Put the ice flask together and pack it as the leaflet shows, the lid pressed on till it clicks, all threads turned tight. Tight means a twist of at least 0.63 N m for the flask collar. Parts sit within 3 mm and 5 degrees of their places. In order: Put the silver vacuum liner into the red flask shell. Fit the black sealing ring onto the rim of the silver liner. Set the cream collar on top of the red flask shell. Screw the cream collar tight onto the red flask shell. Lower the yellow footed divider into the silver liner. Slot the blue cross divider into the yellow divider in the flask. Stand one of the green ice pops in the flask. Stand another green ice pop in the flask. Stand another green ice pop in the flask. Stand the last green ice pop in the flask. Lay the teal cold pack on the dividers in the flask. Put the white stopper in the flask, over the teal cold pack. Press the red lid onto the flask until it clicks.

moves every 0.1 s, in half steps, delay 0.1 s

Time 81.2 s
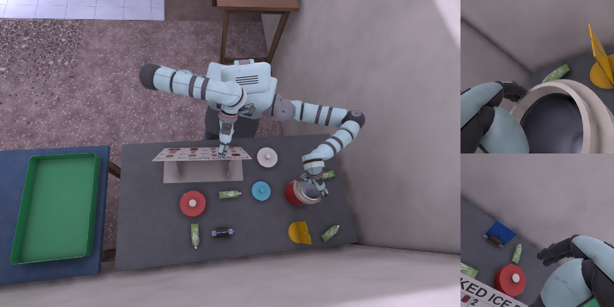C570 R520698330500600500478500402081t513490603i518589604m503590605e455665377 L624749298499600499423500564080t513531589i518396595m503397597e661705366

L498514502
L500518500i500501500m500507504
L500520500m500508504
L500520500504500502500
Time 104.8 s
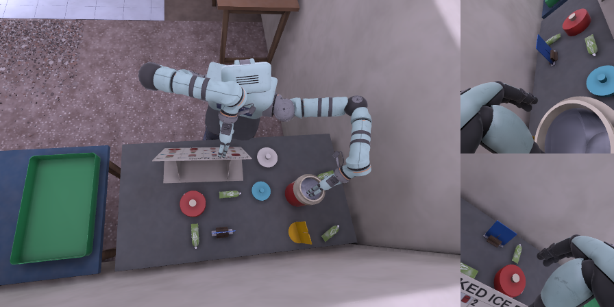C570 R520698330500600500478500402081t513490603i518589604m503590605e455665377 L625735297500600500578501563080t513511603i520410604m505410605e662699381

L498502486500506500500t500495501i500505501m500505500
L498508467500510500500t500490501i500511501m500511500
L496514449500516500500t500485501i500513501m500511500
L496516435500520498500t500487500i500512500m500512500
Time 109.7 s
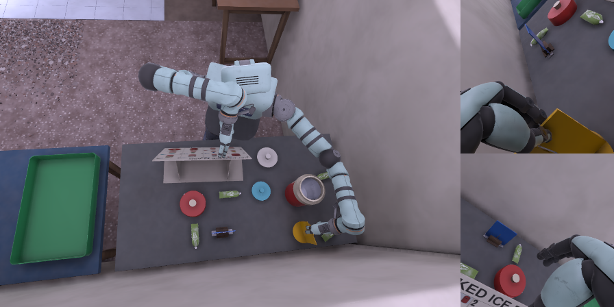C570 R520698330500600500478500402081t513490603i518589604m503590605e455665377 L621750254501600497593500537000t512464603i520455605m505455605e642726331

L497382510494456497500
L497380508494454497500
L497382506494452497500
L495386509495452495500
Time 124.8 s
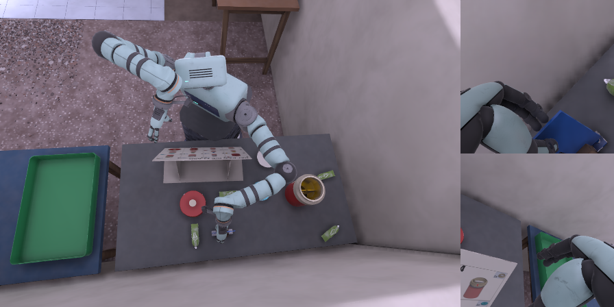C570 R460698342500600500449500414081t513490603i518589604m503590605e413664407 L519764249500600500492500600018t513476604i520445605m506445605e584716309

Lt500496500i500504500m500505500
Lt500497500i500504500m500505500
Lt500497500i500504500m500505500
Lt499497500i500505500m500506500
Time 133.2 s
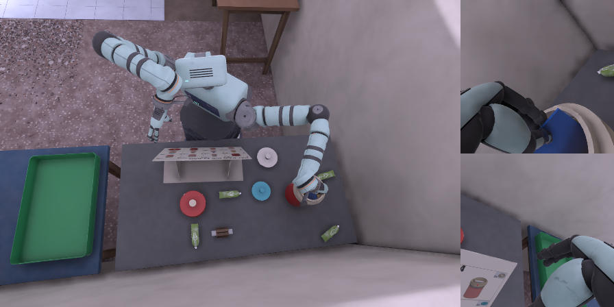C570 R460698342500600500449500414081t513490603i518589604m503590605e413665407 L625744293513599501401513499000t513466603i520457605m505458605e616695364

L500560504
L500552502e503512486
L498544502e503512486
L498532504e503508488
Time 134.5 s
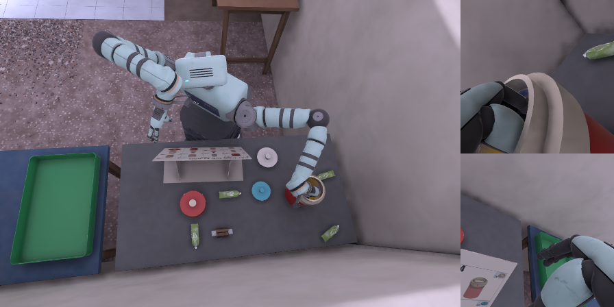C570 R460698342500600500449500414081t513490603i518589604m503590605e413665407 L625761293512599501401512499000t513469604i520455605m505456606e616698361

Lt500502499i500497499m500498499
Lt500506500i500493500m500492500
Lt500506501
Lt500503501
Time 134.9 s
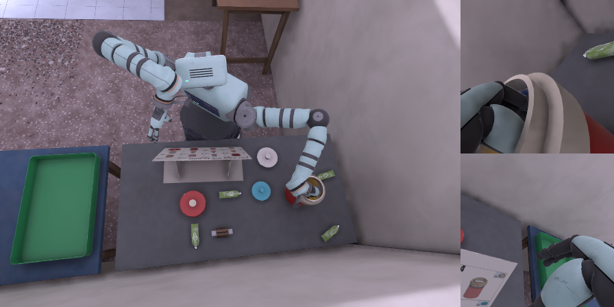C570 R460698342500600500449500414081t513490603i518589604m503590605e413665407 L625761293512599501401512499008t513472603i520451605m505451605e616698361

Lt500501501
L498484504
L498466504
L500446502
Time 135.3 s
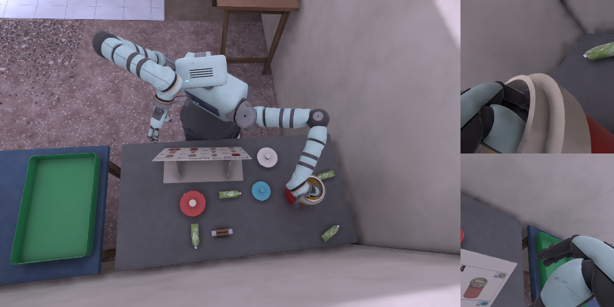C570 R460698341500600500449500414081t513490603i518589604m503590605e413665407 L625759293512599501401512499014t513474604i520448605m505447605e616697362

L500430502e497494510
L500420504e497494510
L500416502e496490506
L500424502e494488502
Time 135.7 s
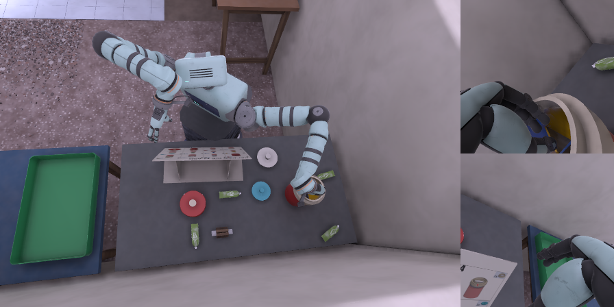C570 R460698342500600500449500414081t513490603i518589604m503590605e413665407 L625743293512599501401512499014t513474604i520447605m505447605e615695365

L498442504e496492498
L500464502
L500484502
hold
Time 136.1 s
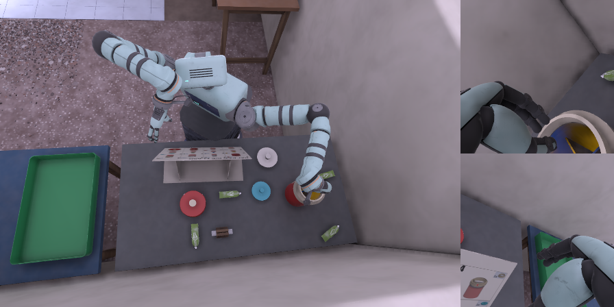C570 R460698342500600500449500414081t513490603i518589604m503590605e413665407 L625733293512599501401512499014t513474604i520447605m505447605e615694365

hold
hold
Lt500504501i500495502m500503498
Lt500515502i498483503m499512488
Lt500527501i496471501m499516473
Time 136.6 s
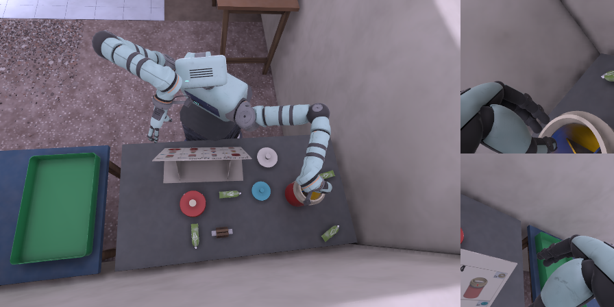C570 R460698342500600500449500414081t513490603i518589604m503590605e413665407 L625733293512599501401512499019t512478605i520442607m505451602e615693365

Lt501531498i496470497m500513464
Lt500524497i495479496m501505473
Li495490497m501501485
Li497495498m501501495
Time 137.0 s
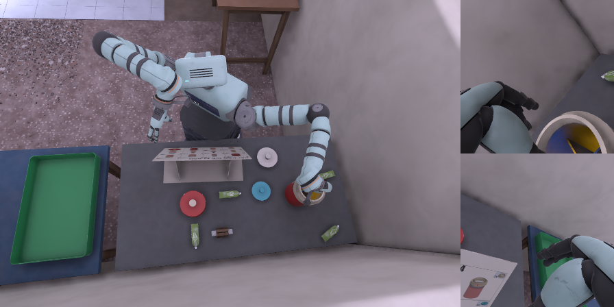C570 R460698342500600500449500414081t513490603i518589604m503590605e413665407 L625733293512599501401512499057t513508604i514413605m505464567e615693365

Lm500500496
Lm500499496
Lm500499497
hold
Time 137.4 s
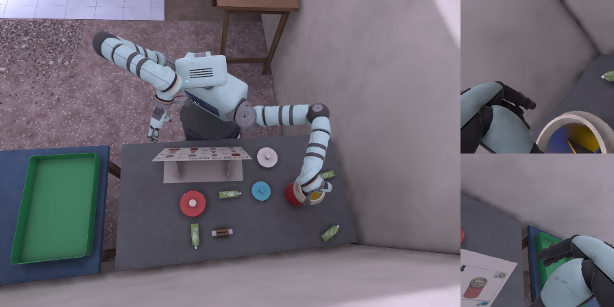C570 R460698342500600500449500414081t513490603i518589604m503590605e413665407 L625733293512599501401512499059t512510603i513413604m505463562e615694365

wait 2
L498496504498502500500t501498500i500501500
L482494503498510500500t500490501i499506501
L460490502500518500500t500485501i499511501
L438488502500528502500t500485501i500510500
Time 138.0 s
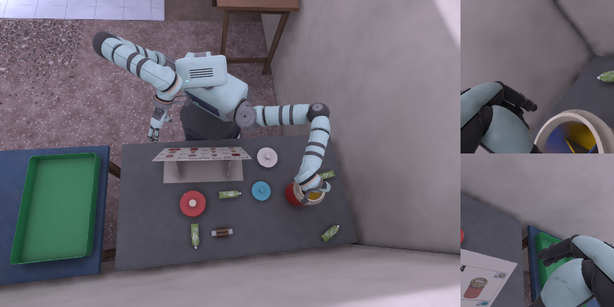C570 R460698342500600500449500414081t513490603i518589604m503590605e413665407 L621732292512599500401512507048t513502604i512420606m505463562e615693366

L420486503500538504500t500487500e504510502
L406482502500546504500t500488500i500506499e506514494
L396482502502552504500t500488500i500509500e505514486
L390482501502554504500t500489500i500510500e503512476
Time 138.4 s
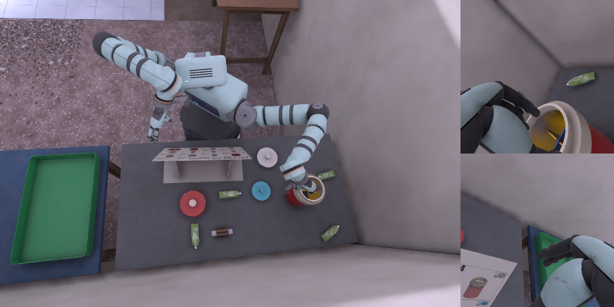C570 R460698342500600500449500414081t513490603i518589604m503590605e413665407 L601730292509600497409510539028t513487605i513430606m505463562e616695366

L388482501502554504500t500492500i500511500e502514464
L388480501502554504500t500498499i500504499e499514454
L388482501502556504500t501484496i502518496m500500498e493514445
L386482501502556504500t500499500i500504500m500500501e488514437
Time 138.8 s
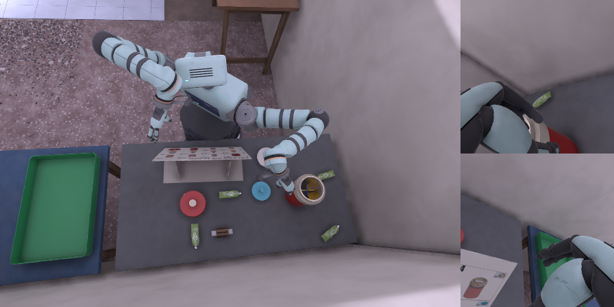C570 R460698342500600500449500414081t513490603i518589604m503590605e413665407 L576726292506600495432508573014t513479604i513441605m505463562e616698357

L386480499502554504500t501488497i502514497m500500499e480512429
L388480499504554502500t499506502i499495502m500500501e475512422
L388480501504556502500i499496501e467514418
L386482501504556504500
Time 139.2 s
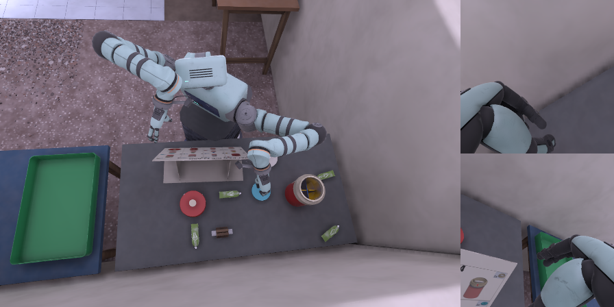C570 R460698341500600500449500414081t513490603i518589604m503590605e413665407 L551723291503600495468505595009t513476604i513445605m505463562e610701341

L386482501504556504500
L386480501502554502500
L386480501502554502500
L388480501502554502500
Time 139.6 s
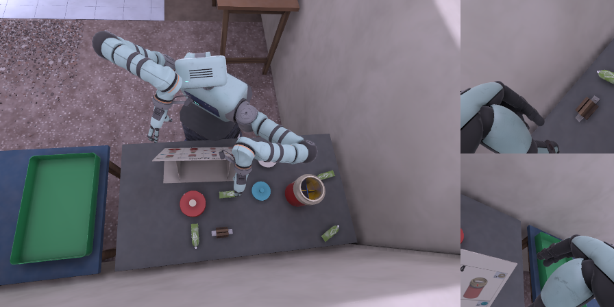C570 R460698342500600500449500414081t513490603i518589604m503590605e413665407 L526720291500600498509502600013t512479605i513443605m505463562e598704323

L392482502502554502500
L404484502502548500500
L420486501502538500500
L440488502502528502500
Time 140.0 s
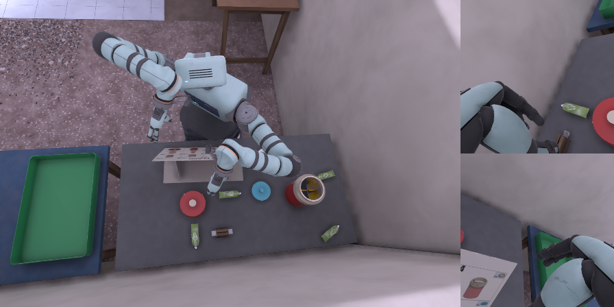C570 R460698341500600500449500414081t513490603i518589604m503590605e413665407 L506717291500600500543500590013t512479605i513443605m505463562e582707311

L460492504500520502500
L480494503
L494496504500502500500
L498496504
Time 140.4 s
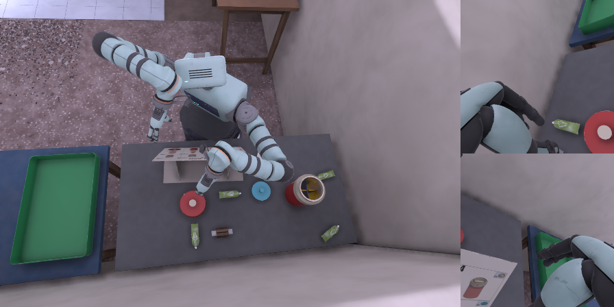C570 R460698342500600500449500414081t513490603i518589604m503590605e413665407 L500716291500600500551500586013t512479605i513443605m505463562e577708308

hold
B500500501
B499503510
B498509525
B496515542
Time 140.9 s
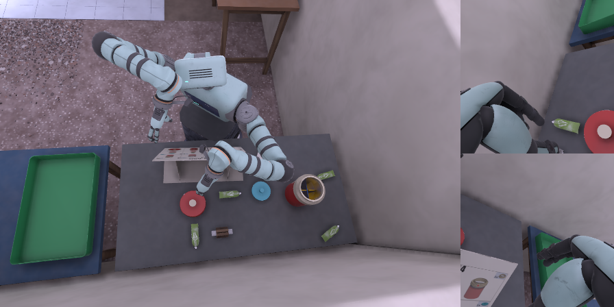C570 R462698340500600500451500413081t513490603i518589604m503590605e416665403 L503716291500600500549500587013t512479605i513443605m505463562e583708310

B494519554
L512498500 B494521561
B494521561
B494519555
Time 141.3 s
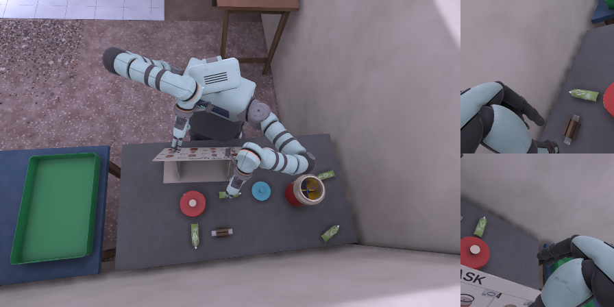C570 R488698331499600500466500406081t513490603i518589604m503590605e431665384 L537716289500600500533500594013t512479605i513443605m505463562e612708323

B495515545
B497510530
B499505514
B500504511
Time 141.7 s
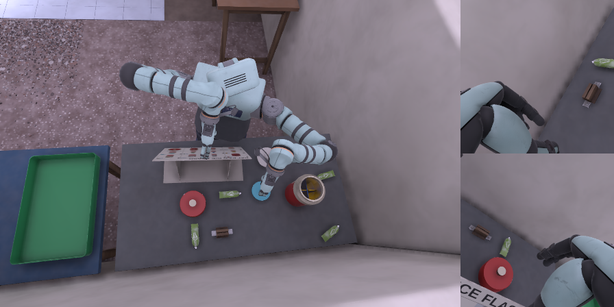C570 R506698328499600500478500402081t513490603i518589604m503590605e440665375 L559716292500600500522500598013t512479605i513443605m505463562e627708331

B501509524
B501515541
B501520554
B500523561
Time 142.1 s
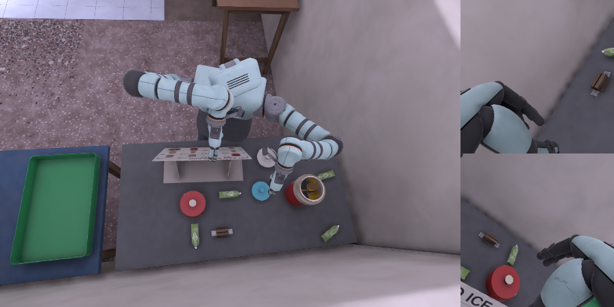C570 R514698325500600500485500401081t513490603i518589604m503590605e448665368 L570716293501600500515500599013t512479605i513443605m505463562e637708338

B500523561
B501520555
B501515544
B500510528
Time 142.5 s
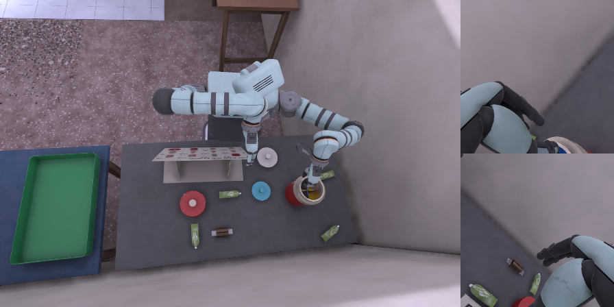C570 R548698323499600500505500400081t513490603i518589604m503590605e473665350 L609716302499600500495500600013t512479605i513443605m505463562e664708361

B500504511
hold
hold
hold
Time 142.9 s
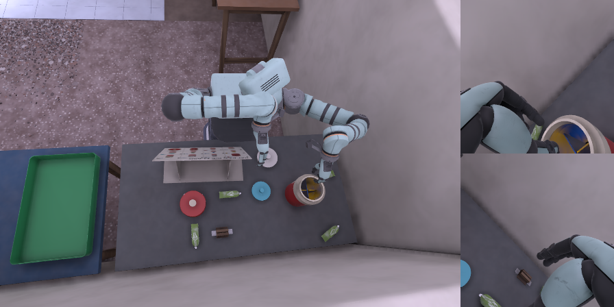C570 R552698323500600500508500400081t513490603i518589604m503590605e475665349 L614716305500600500492500600013t512479605i513443605m505463562e666708363

hold
hold
hold
hold
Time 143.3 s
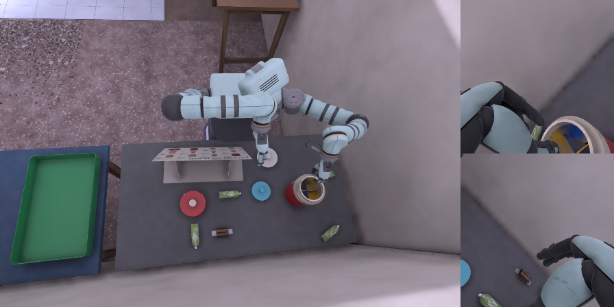C570 R552698323499600500508500400081t513490603i518589604m503590605e476665349 L614716304500600500492500600013t512479605i513443605m505463562e667708363

L497498500
L509508492500496500500
L525520482500494500500
L539534470500490500500
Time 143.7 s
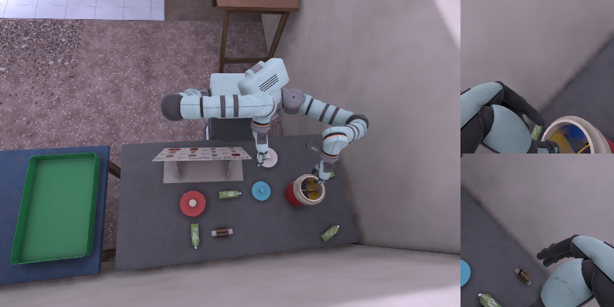C570 R552698323500600500508500400081t513490603i518589604m503590605e475665349 L615718303500600500490500599013t512479605i513443605m505463562e667710364

L551546459500486500500
L562554452498484499500
L567560446498484499500
L571564444498482499500
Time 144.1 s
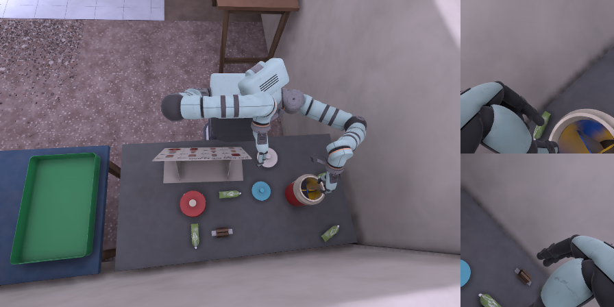C570 R552698323500600500508500400081t513490603i518589604m503590605e475665349 L628729293499600500479500598013t512479605i513443605m505463562e670718365

L572564442498480499500
L572564442498480499500
L571564444498482499500
L571564444500482497500
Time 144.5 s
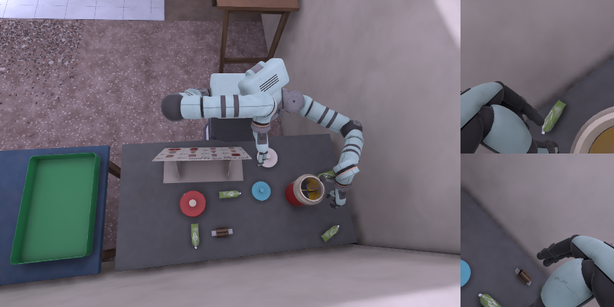C570 R552698323500600500508500400081t513490603i518589604m503590605e475665349 L644744279499600501465499594013t512479605i513443605m505463562e670727363

L570564441500482497500
L570562441497482497500
L568562444497482497500
L559554452498484499500
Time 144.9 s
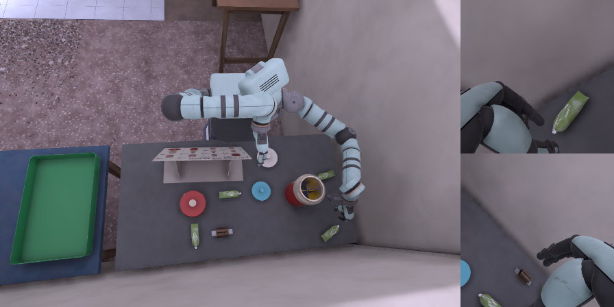C570 R552698323500600500508500400081t513490603i518589604m503590605e475665349 L661759266499600501453499588013t512479605i513443605m505463562e665735356

L548542462498486499500
L535530472497490497500
L523518480497494497500
L510506490498496499500
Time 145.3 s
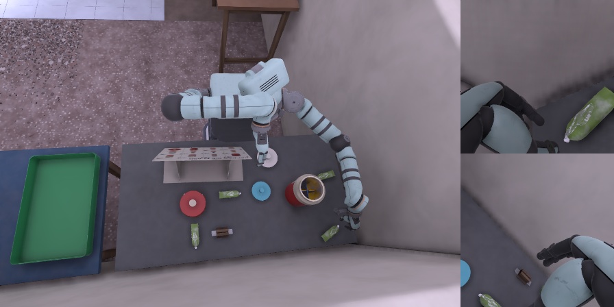C570 R552698323500600500508500400081t513490603i518589604m503590605e475665349 L671769258500600501445499584013t512479605i513443605m505463562e661738351

hold
hold
hold
L500514500
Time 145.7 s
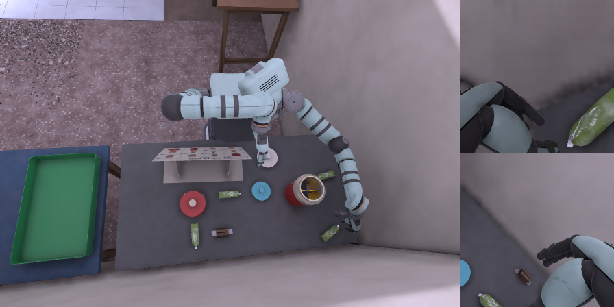C570 R552698323500600500508500400081t513490603i518589604m503590605e475665349 L672770257500600500444500583013t512479605i513443605m505463562e660738351

L504534498
L507548495
L508556493498500499500
L505552497
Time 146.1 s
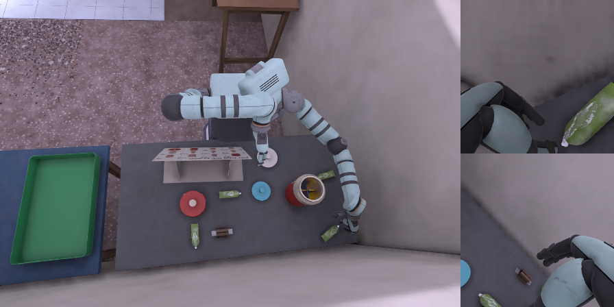C570 R552698323500600500508500400081t513490603i518589604m503590605e475665349 L673779256500600500444500583013t512479605i513443605m505463562e659742350

L503540500
L499532502
L497524503
L497512503
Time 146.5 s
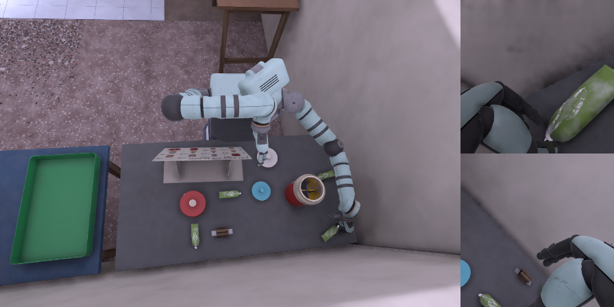C570 R552698323500600500508500400081t513490603i518589604m503590605e475665349 L674788255500600500444500583013t512479605i513443605m505463562e658746350

L497502503
hold
Lt501495500i500503500
Lt500493500i500506500
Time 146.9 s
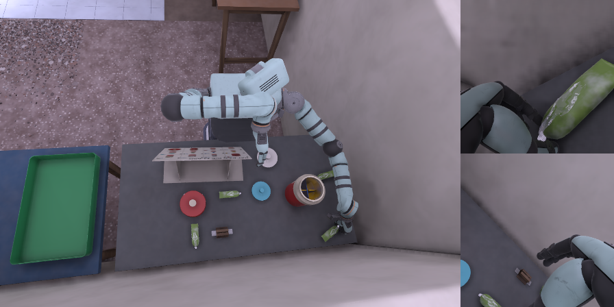C570 R552698323500600500508500400081t513490603i518589604m503590605e475665349 L674790255500600500444500583013t512479605i513443606m505463562e658746350

hold
Lt500494500i500506500
Lt500494500i501506500
Lt500494500i501506500
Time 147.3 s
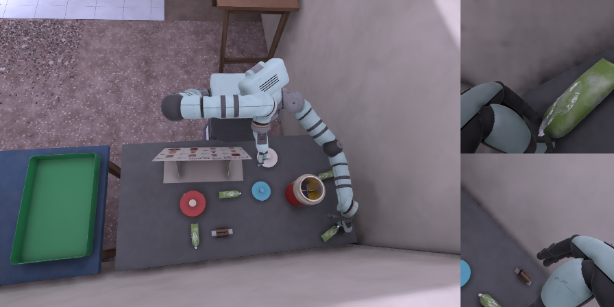C570 R552698323500600500508500400081t513490603i518589604m503590605e475665349 L674790255500600500444500583002t512471605i513450606m505463562e658746350

Lt500494500i501506500
Lt500497499i500503499
Lt501493497i501508497m500500499
Lt501489495i502511495m500500497
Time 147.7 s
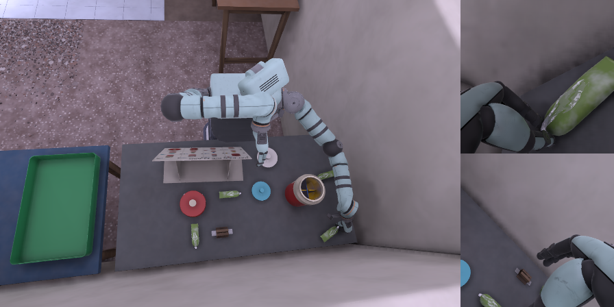C570 R552698323500600500508500400081t513490603i518589604m503590605e475665349 L674790255500600500444500583000t512469605i513452606m505463562e658746350

Lt501487495i502512495
Lm500500497
Li502512496m500500497
Lt502488496
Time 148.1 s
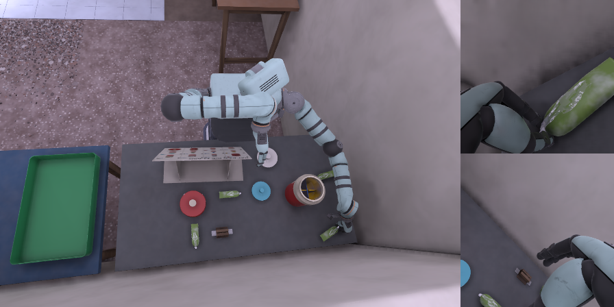C570 R552698323500600500508500400081t513490603i518589604m503590605e475665349 L674790255500600500444500583000t512468604i513453605m505463559e658746350

hold
L497492503m500500497
L497476503
L497454503
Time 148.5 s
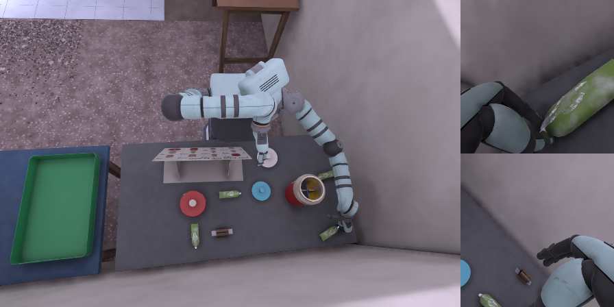C570 R552698323500600500508500400081t513490603i518589604m503590605e475665349 L674789255500600500444500583000t512468604i514453606m505463556e658746350

L497436503m500500498
L496422502
L491418498
L487418494m500499499
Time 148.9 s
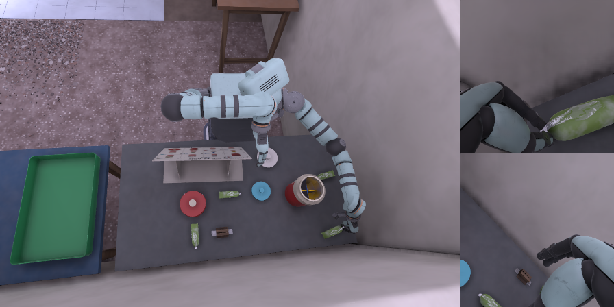C570 R552698323500600500508500400081t513490603i518589604m503590605e475665349 L674773255500600500444500583000t512468604i514453606m506463554e658739349

L482418493
L481416495500498503500
L482410501498498506500
L482402509492496509500
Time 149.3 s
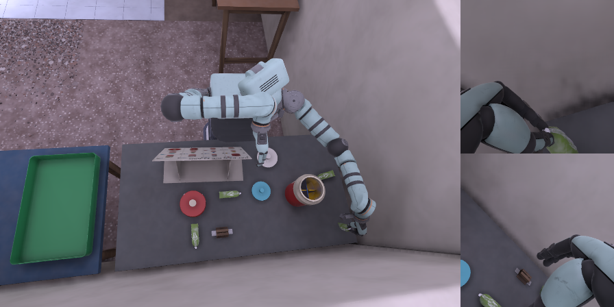C570 R552698323500600500508500400081t513490603i518589604m503590605e475665349 L670755253498600499444500583000t512468604i514453606m506462553e655731345

L483394515490494512500
L483390517489492514500
L483388517489492514500
L481390518490494515500
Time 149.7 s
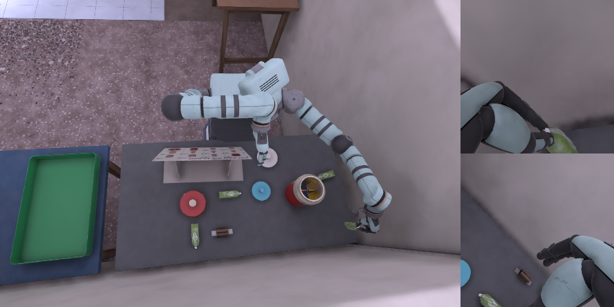C570 R552698323500600500508500400081t513490603i518589604m503590605e475665349 L667731256488599490439500579000t512468604i514453606m506462553e655722345

L478394521489494514500
L472404526489492514500e497458507
L458424536487492516500
L444448547487494516500
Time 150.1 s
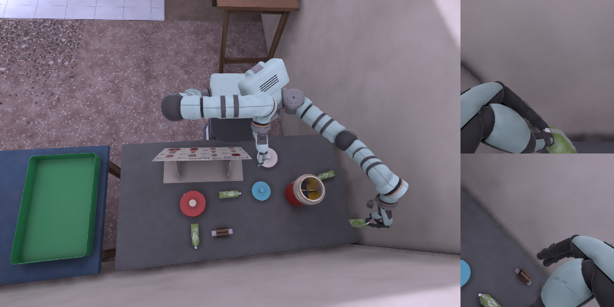C570 R552698323500600500508500400081t513490603i518589604m503590605e475665349 L660711261477595480435500576000t512468604i514453606m506462553e656713348

L430470559489494514500
L419488566489492514500
L412496571487494516500
L410500574487494516500
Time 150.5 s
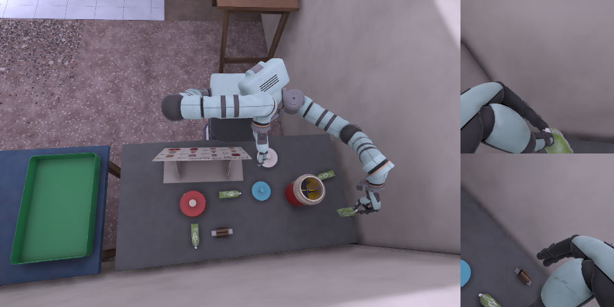C570 R552698323500600500508500400081t513490603i518589604m503590605e475665349 L643707274469590469431501572000t512468604i514453606m506462553e665716357

L408502573489494514500
L414502569490496512500
L428510558493496512500
L444522545495498509500
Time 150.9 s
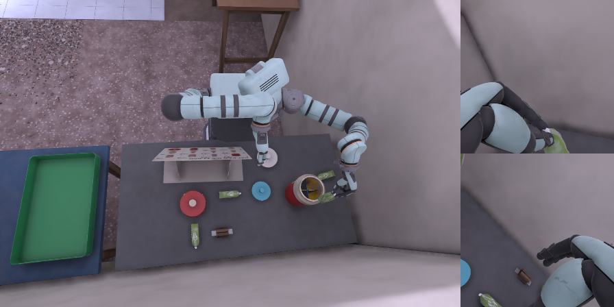C570 R552698323500600500508500400081t513490603i518589604m503590605e475665349 L627708287464584460427501569000t512468604i514453606m506462553e669714364

L462528528498500506500
L477526515
L488514508
L496502505500500500500
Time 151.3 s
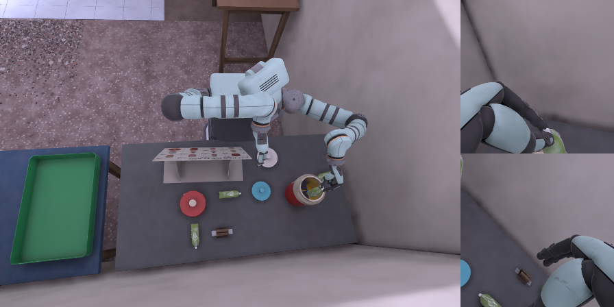C570 R552698323500600500508500400081t513490603i518589604m503590605e475665349 L620714292461582458427500568000t512468604i514453606m506462553e671714367

hold
hold
L496498502504502495500
L496500502507502488500
